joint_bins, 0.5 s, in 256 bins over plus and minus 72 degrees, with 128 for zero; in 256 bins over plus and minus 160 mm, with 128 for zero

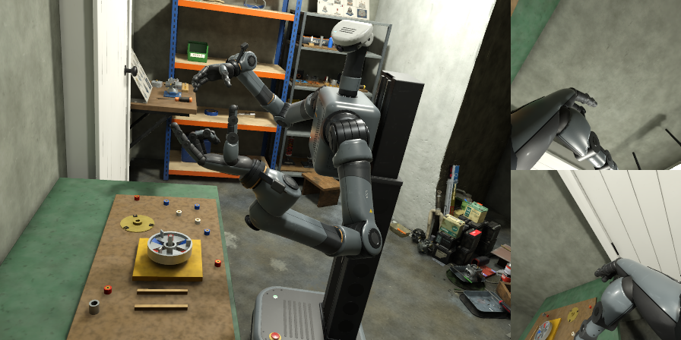R joints 27 54 4 114 -89 63 -119, 509 -103 351, -3 92 -38, 100 1 -5, 96, tips 17 -13 122, 29 106 124, 6 107 125, -18 107 121. L joints -15 35 43 108 -33 24 -105, 429 578 416, 40 -12 91, -91 -16 38, 71, tips 17 13 122, 29 -105 124, 6 -44 75, -13 -40 67. Torso joints 574. Camera 322 1357 648, -1 -92 -38, -99 -5 13

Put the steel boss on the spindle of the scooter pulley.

128 128 128 128 128 128 128 255 128 128 128 128 128 128 128 128 128 128 128 128 154 150 97 99 193 68 196 188 128 128 128 128 128 128 128 128 128 128 128 128 128
